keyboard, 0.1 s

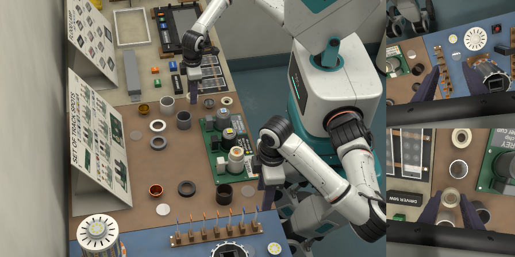R -6 1363 1414, 0 100 0, 18 0 -98, 44. L 187 1156 812, 0 100 0, 8 0 -100, 55. Base. Camera 1422, 0 74 68, 100 0 0

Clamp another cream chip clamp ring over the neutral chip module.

R> d11 r13 s17 x9
